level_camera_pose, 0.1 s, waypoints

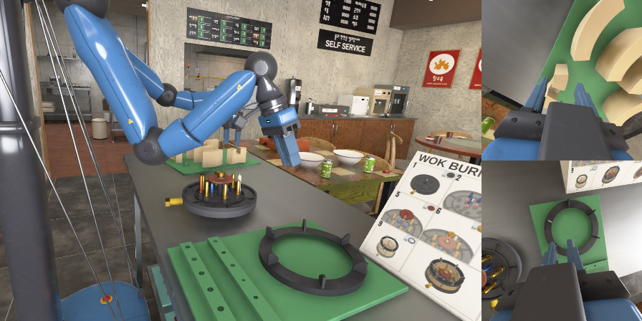R 133 172 651, 40 91 -4, 41 -22 -89, 22. L -25 288 1349, 0 100 -1, -83 0 57, 54. Base. Camera 1226, 2 27 96, 100 -7 0
R533543413540591496541478411022 L494572587500600499417500557054 B500500500

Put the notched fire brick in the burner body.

R533543413540591496540479411022 L494574588500600500418500558054 B500501500
